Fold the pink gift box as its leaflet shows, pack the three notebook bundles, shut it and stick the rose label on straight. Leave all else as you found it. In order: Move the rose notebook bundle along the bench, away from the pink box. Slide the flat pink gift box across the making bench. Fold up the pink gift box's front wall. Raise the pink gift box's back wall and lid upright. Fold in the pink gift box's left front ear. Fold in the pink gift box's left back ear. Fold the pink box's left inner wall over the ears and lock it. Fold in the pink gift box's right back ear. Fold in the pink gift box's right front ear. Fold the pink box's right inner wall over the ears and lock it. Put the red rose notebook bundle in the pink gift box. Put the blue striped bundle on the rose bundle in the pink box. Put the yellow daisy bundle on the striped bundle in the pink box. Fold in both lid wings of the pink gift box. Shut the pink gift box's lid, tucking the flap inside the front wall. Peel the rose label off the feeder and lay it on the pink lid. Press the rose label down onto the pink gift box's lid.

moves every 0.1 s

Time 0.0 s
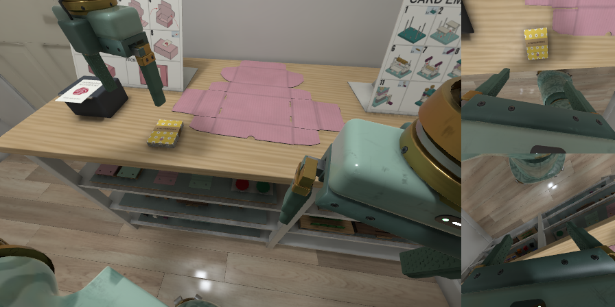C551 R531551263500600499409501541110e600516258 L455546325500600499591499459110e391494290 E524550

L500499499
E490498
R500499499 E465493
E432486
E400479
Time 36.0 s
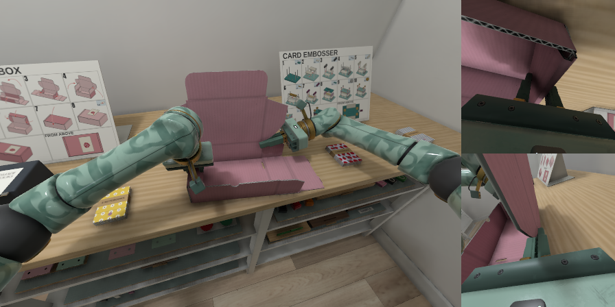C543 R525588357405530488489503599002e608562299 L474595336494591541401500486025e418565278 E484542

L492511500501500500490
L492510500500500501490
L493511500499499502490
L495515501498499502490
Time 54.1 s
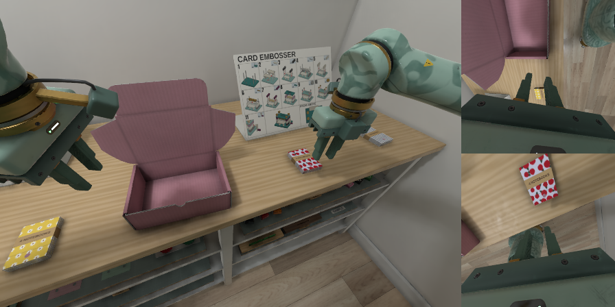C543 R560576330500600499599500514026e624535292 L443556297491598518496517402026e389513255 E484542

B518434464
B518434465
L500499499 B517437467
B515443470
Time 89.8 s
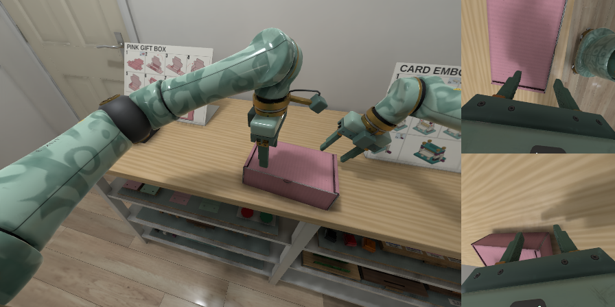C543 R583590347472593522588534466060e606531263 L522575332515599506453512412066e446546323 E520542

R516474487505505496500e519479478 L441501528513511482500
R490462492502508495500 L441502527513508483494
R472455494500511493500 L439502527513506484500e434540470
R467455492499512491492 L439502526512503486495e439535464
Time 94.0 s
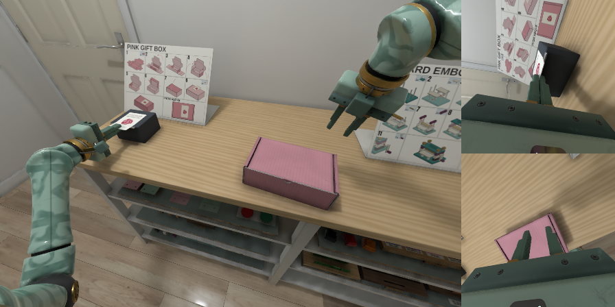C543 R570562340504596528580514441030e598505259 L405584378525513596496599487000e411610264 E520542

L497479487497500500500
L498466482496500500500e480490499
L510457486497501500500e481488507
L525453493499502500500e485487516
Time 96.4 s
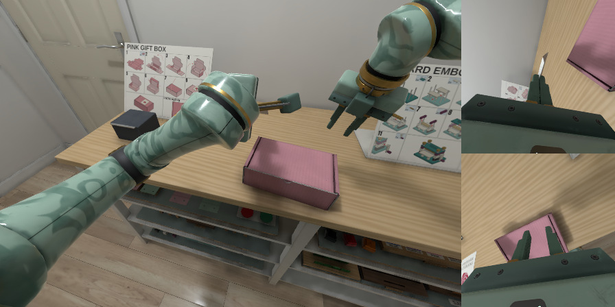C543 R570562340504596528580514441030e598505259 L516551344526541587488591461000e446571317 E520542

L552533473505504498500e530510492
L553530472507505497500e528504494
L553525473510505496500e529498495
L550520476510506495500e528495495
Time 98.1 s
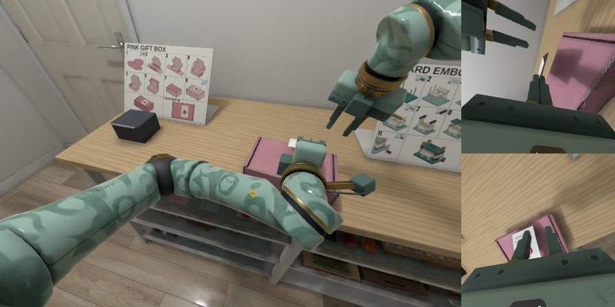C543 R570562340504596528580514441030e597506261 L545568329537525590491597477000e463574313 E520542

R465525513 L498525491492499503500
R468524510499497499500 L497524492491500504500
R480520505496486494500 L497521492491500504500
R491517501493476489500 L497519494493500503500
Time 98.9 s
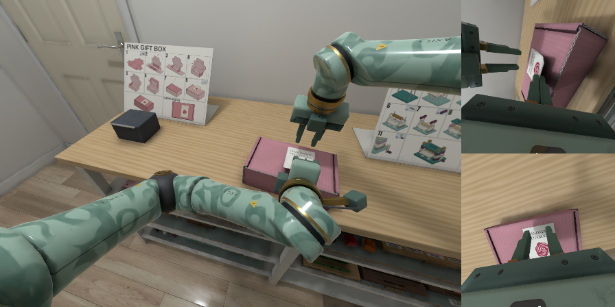C543 R556576345509597521593500462030e584511271 L544582325534542584484591461000e464581308 E520542

R500501499
R500513498
R499524496499500501500
R499524497
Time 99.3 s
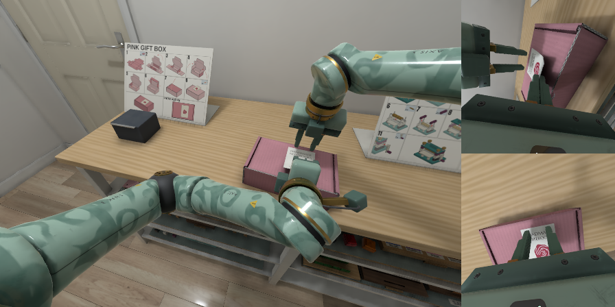C543 R556581345509597521593500462030e585514271 L544582324534542584484591461000e464581308 E520542

R499516498 L500499500500500500511
R499507499
L499499498500500500506
L495495489
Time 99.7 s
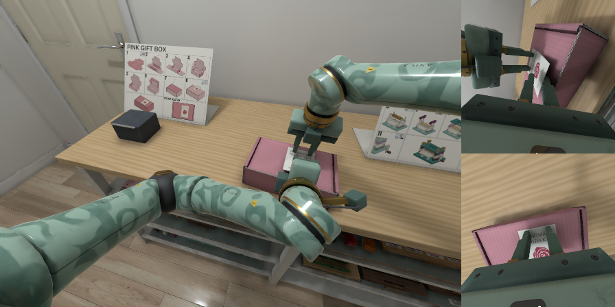C543 R556584344509597521593500462030e586515272 L544582325534542584484591461017e464581309 E520542

L490491478
L487494472499500500500
L488504474498500501497
L491520482495500502500e497519484
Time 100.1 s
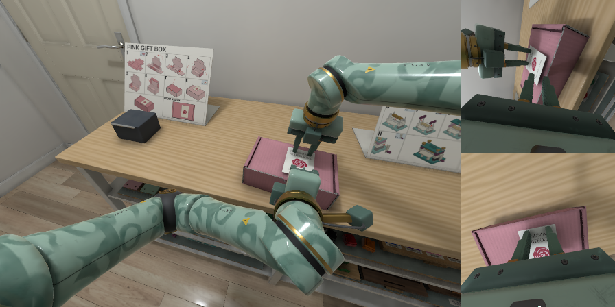C543 R556584344509597521593500462030e586515272 L540580316534543583484590460017e466591300 E520542

L496532493493500503486
L501528505495500502500
L504515510
L503505509
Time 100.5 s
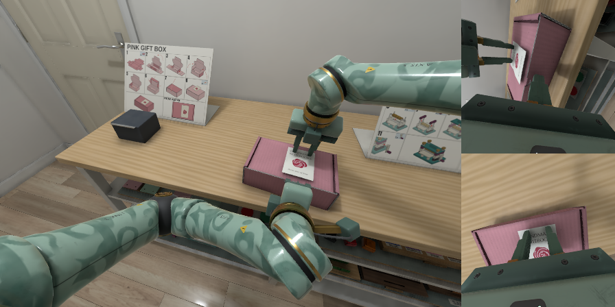C543 R556584344509597521593500462030e586515272 L539590315533549580481587454000e462591302 E520542

hold
hold
hold
hold
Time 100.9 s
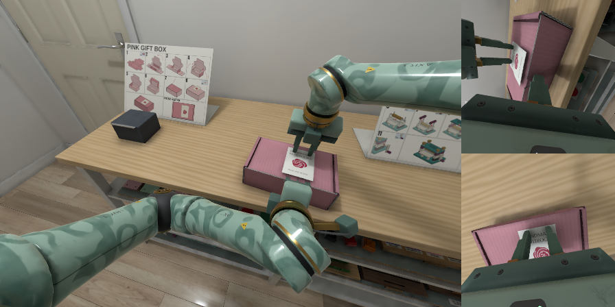C543 R556584344509597521593500462030e586515272 L540591316533550580481587454000e462591302 E520542

hold
L501500500
hold
hold
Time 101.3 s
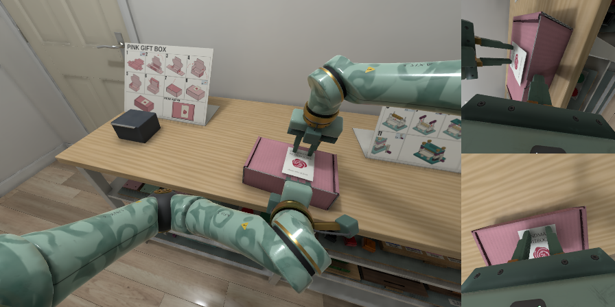C543 R556584344509597521593500462030e586515272 L540591315533550580481587454000e462591302 E520542

L500500500
hold
R499505498
R496505490496500502500
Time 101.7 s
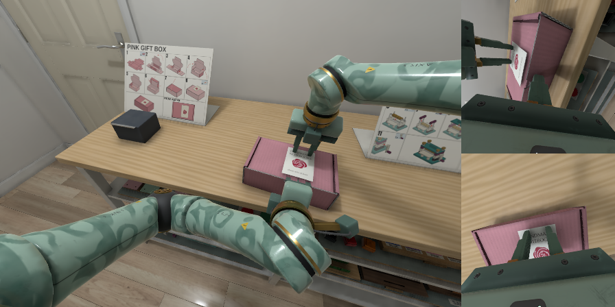C543 R556584344509597521593500462030e586515272 L540591315533550580481587454000e462591302 E520542

R492505481493500503500
R489505474491500504500
R488505471489500505500
R488504470488501505500
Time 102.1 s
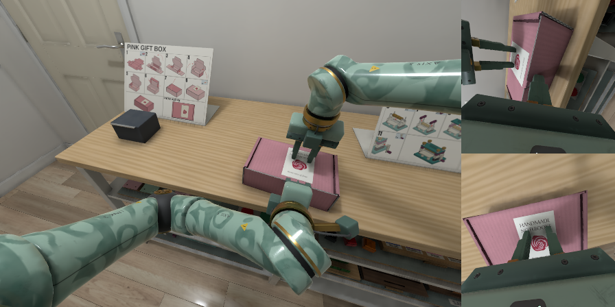C543 R552585336505599511593500463030e587514271 L540591315533550580481587454000e462591302 E520542

R488504470488501505500
R488503470489500505500
R488501471490500505500
R491492480493500503500
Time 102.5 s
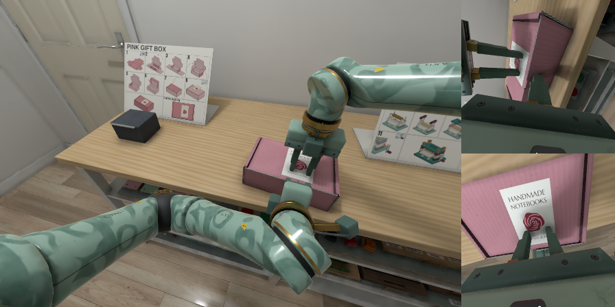C543 R548585326500600498593500462030e589514270 L540591315533550580481587454000e462591302 E520542

R498481490 L500499500
R513471495503501502500 L498499496
R524469494507501502500 L497499491500500500510
R527472493508500502500 L497498489500500500508
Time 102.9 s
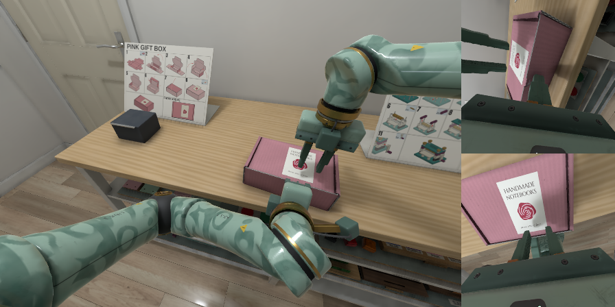C543 R552575321496600499592503462030e595509264 L539591314533550580481587454007e462592301 E520542

R522478494507500502500 L496498490500500500517
R513487497504500501500 L495498491
L496499491
L497499494
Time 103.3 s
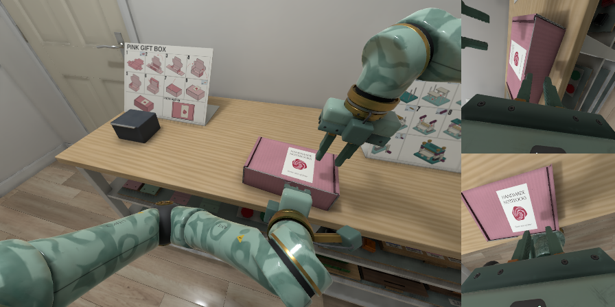C543 R558569320495600506592507462030e601506258 L538590310533550580481587454024e463596297 E520542

hold
hold
hold
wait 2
B496500500
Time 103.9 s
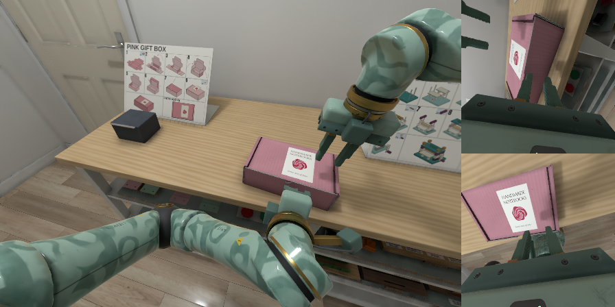C543 R558569320495600506592507462030e601506258 L537590309533550580481587454024e463596296 E520542

B484501500
B468501500
B455502500
B448502500
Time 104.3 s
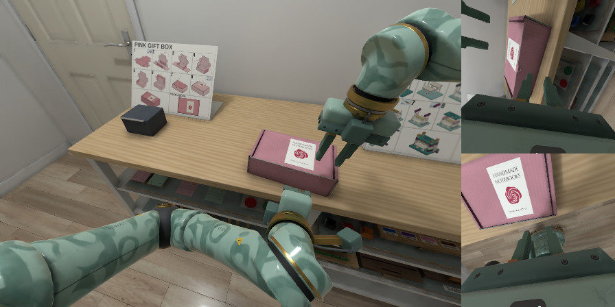C543 R558569320495600506592507462030e602506261 L537590309533550580481587454024e464596299 E520542

B449502500
B458502500
B472501500
hold
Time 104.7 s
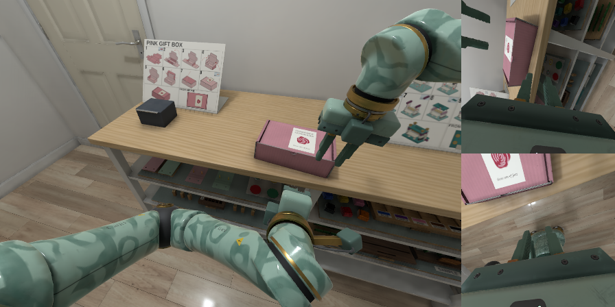C542 R558569320495600506592507462030e601506259 L537590310533550580481587454024e463597297 E520542

hold
hold
hold
hold
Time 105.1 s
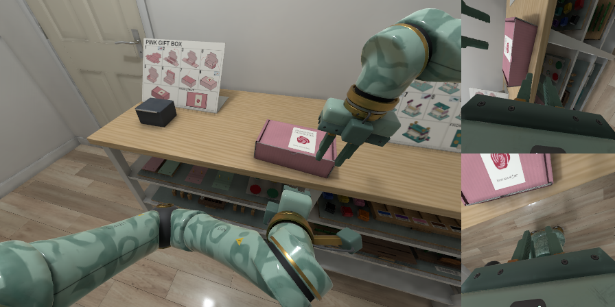C543 R558569320495600506592507462030e601506258 L537590309533550580481587454024e463596296 E520542

hold
hold
hold
hold
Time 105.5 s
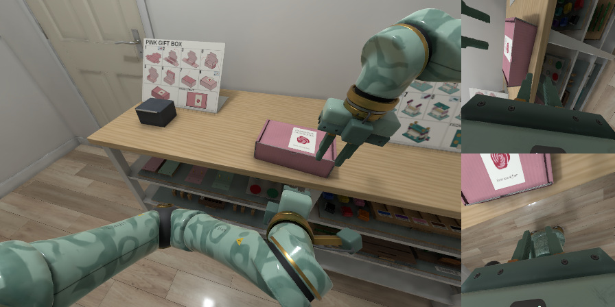C543 R558570320495600506592507462030e601506258 L537590309533550580481587454024e463596296 E520542

hold
hold
hold
hold
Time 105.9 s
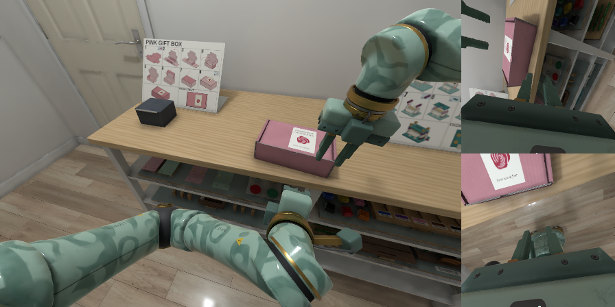C543 R558570320495600506592507462030e601506258 L537590309533550580481587454024e463596296 E520542

hold
hold
hold
hold
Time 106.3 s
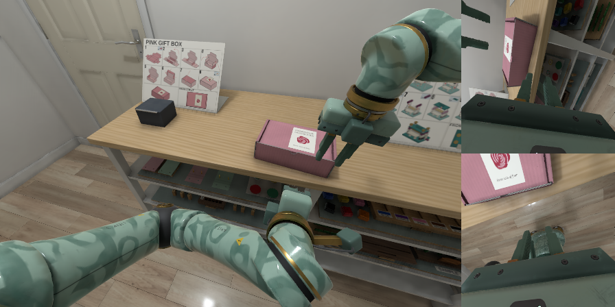C543 R558570320495600506592507462030e601506258 L537590309533550580481587454024e463596296 E520542

done
